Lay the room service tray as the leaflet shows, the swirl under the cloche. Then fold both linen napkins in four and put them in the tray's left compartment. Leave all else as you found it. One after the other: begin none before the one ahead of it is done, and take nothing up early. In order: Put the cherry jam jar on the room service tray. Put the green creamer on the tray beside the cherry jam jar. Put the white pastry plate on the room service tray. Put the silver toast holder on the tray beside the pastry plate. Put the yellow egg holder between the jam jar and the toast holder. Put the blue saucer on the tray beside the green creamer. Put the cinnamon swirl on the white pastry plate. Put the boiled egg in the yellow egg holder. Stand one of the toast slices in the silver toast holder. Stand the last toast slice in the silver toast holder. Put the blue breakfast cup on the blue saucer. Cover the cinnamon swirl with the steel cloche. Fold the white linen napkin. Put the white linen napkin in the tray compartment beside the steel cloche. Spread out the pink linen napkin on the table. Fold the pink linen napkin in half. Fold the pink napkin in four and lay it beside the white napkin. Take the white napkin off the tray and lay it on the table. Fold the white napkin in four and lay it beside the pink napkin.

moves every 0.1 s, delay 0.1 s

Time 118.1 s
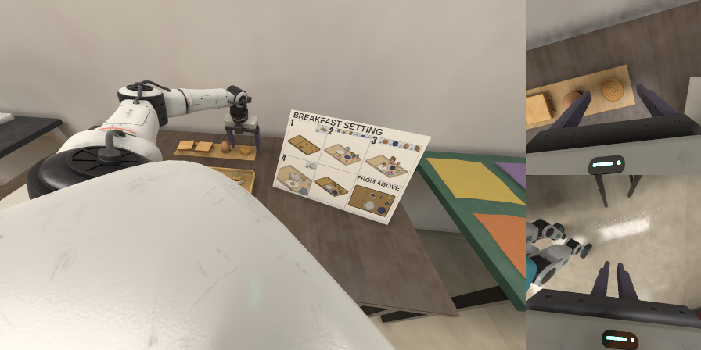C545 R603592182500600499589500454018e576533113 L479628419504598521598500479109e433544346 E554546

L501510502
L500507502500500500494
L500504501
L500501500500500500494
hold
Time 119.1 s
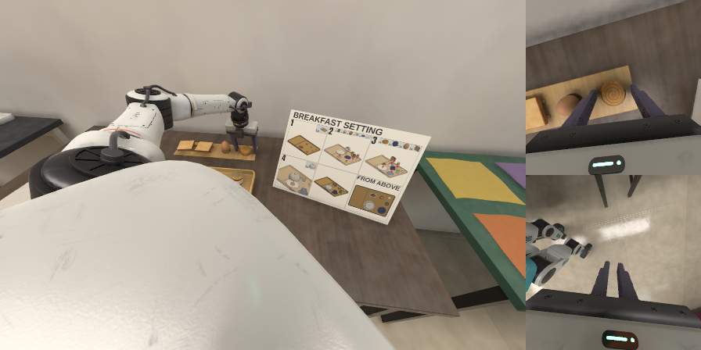C545 R603592182500600499589500454018e576533113 L479632420504598520598500479082e434546347 E554546

hold
L500500500500500500497
hold
L500500500500500500497
hold
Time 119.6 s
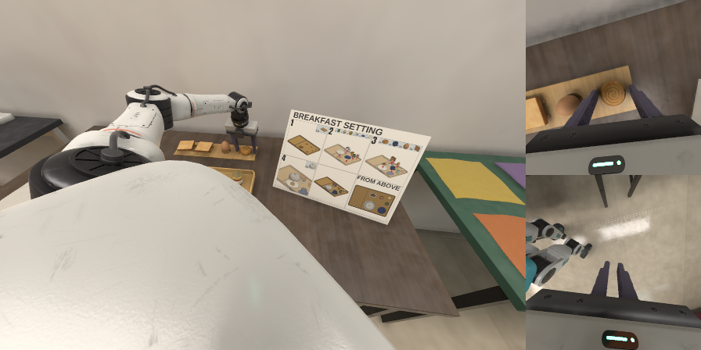C545 R603592182500600499589500454018e576533113 L479632420504598520598500479073e434546347 E554546

L500500500500500500497
hold
L500500500500500500497
hold
L500500500500500500497
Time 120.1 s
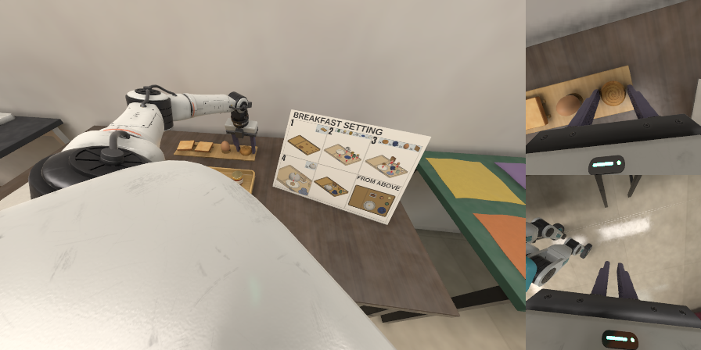C545 R603592182500600499589500454018e576533113 L479632420504598520598500479067e434546347 E554546

hold
L500500500500500500497
hold
L500500500500500500497
hold
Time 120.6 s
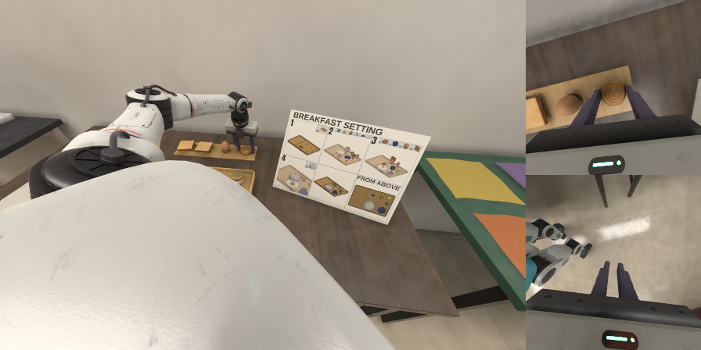C545 R603592182500600499589500454018e576533113 L479632420504598520598500479058e434546347 E554546

L500500500500500500497
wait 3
L500489500
L500478499
L500469499
L500465497500501500500
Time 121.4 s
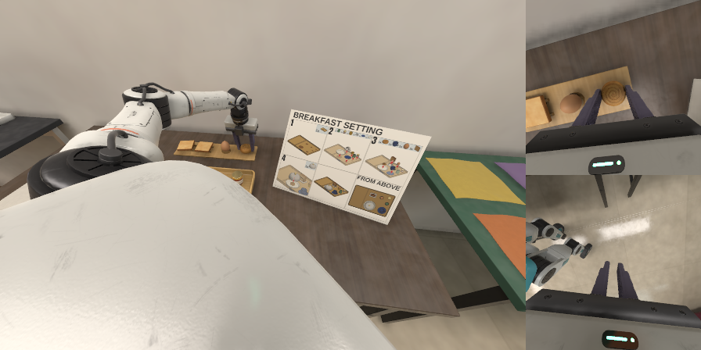C545 R603592182500600499589500454018e576533113 L479626420504598521598500479057e432543346 E554546

L498461494500503500500
L494462490500505500500
L488475481500509500500
L483489473499513500500
L480498470499515500500
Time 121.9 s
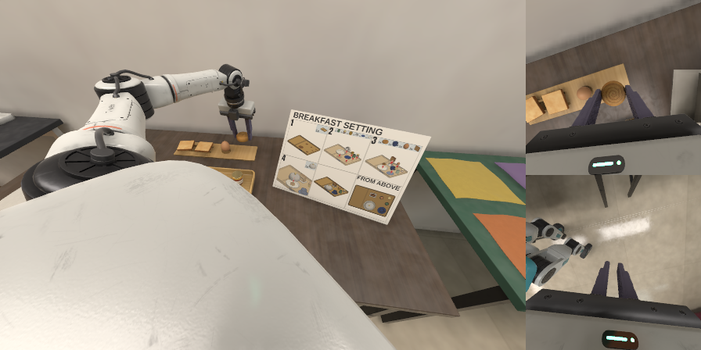C545 R603592182500600499589500454018e576533113 L475609413507598521595500468057e420536341 E554546

L480501470499515500500
L481501469499515500500e473486479
L481501469499516500500e474488477
L480501470499516500500
L480501470499515500500
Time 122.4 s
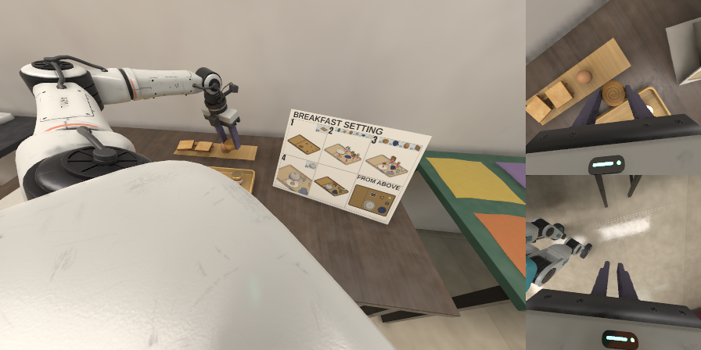C545 R603591182500600499589500454018e576533113 L464608396512598518582501442057e406527328 E554546

L480501470499515500500
L480501470499515500500
L481500470499515500500
L481500470500516500500
L480501469500516500500e484493471
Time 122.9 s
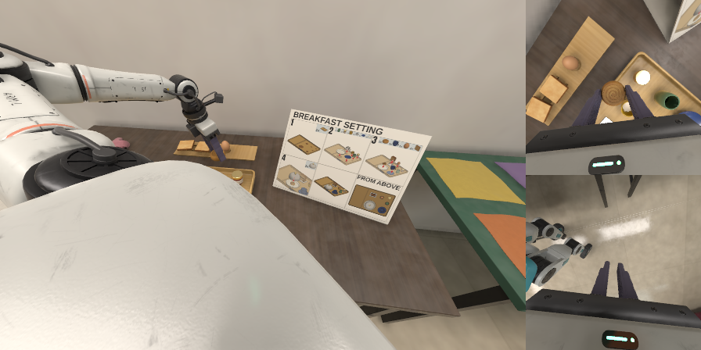C545 R603591182500600499589500454018e576533113 L454609380516598513561501421057e396520314 E554546

L480501470499515500500e485496471
L480500470499515500500
L480500470499515500500
L480501469499515500500
L480501469499516500500
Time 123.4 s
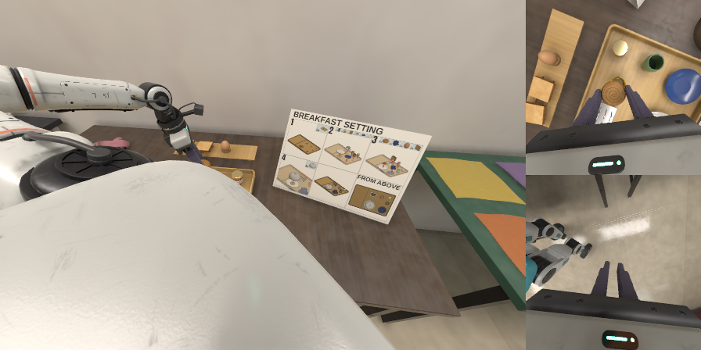C545 R603591182500600499589500454018e576533113 L443609363520598508536501407057e389517298 E554546

L480500470499516500500e492500471
L480500470499515500500e493501470
L480501469500515500500e495500469
L481501471500515500500
L485500478499511500500e500493482
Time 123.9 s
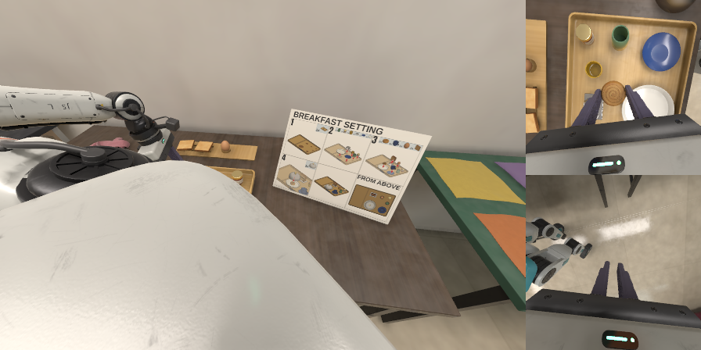C545 R603591182500600499589500454018e576533113 L432609346521598502507501400057e386516280 E554546

L491500485499508500500e505480494
L494500488499507500500e516455508
L494500489499506500500e528438520
L493500490500505500500e536439526
L492500488500506500500e542446530
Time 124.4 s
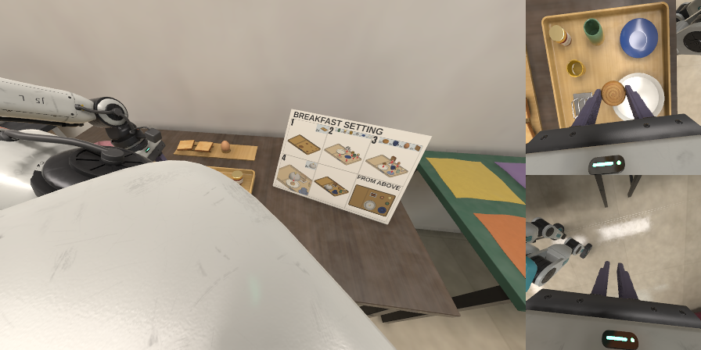C545 R603591182500600499589500454018e576533113 L427610338521598498492500400057e397493286 E554546

L488500484500508500500e547453533
L486500482500509500500e545465532
L484502480500510500500e532480522
L483505476500513500500e513493509
L483511476500513500500e498502503
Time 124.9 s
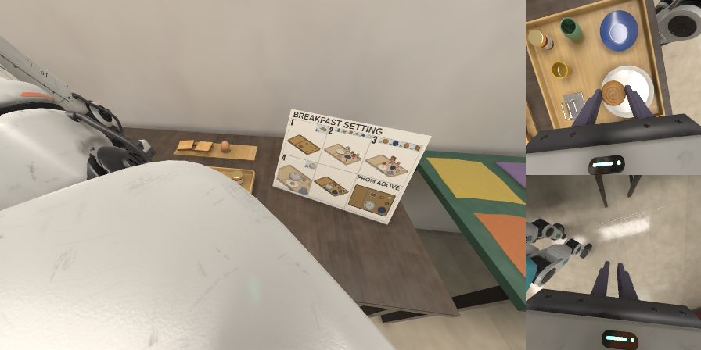C545 R603591182500600499589500454018e576532113 L420610328520598495476500403057e415477299 E554546

L489521483500508500500e489512508
L495529491500504500500e486519515
L498529497e488520517
L499524500e491519515
L500519500e494515512
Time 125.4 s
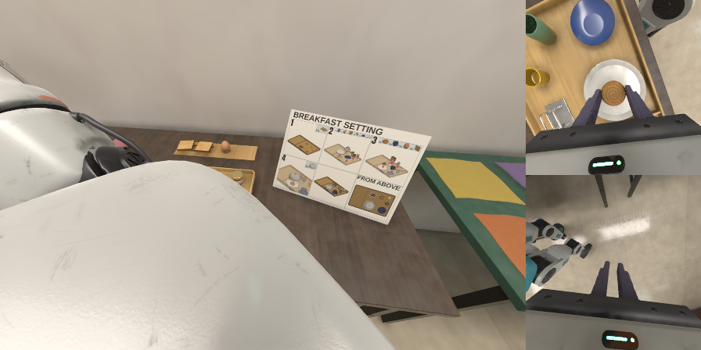C545 R603591182500600499589500454018e576533113 L416623322520598493465500406057e408487305 E554546

L501514500
L500507500
hold
hold
hold
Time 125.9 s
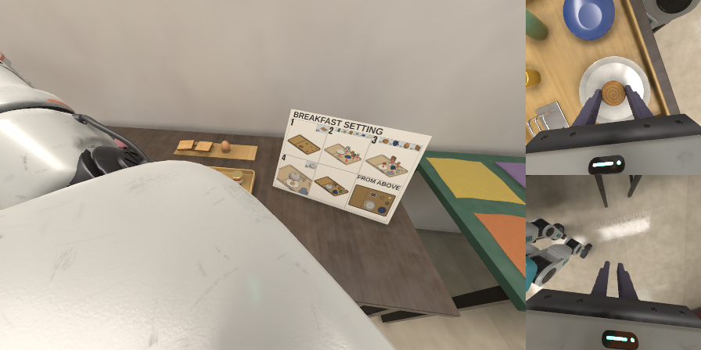C545 R603591182500600499589500454018e576533113 L416628322520598493466500406057e407489307 E554546

L500500500
L500501500
L500502500
L500503500
hold
L500502500
L500502500
